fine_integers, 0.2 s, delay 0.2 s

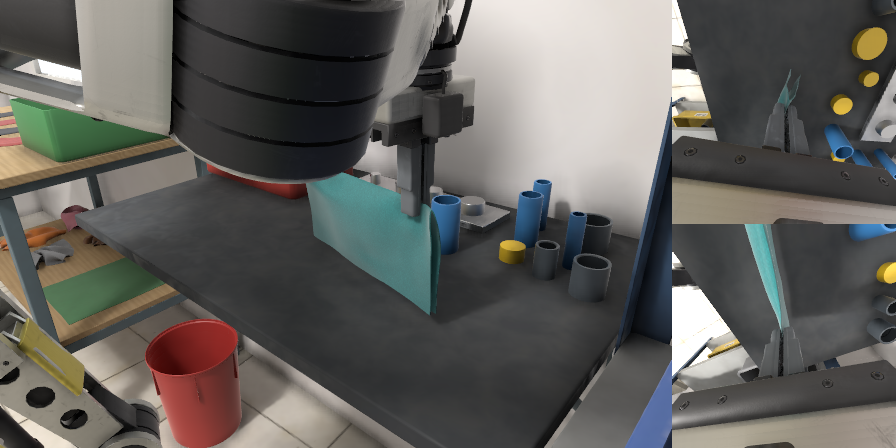R 489 -149 140, 1 0 -100, 97 23 1, 2. L 448 36 140, 0 0 -100, 98 22 0, 2. Base. Camera 240 -572 335, 32 85 -41, 93 -37 -4
48935,-14946,13968,19507,24555,49,229,44845,3588,13961,-19601,-24548,21,238,0,0,0

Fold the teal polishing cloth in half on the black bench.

45072,-12319,13955,21817,22581,37,0,44516,6631,13973,-21823,-22618,48,0,0,3,3
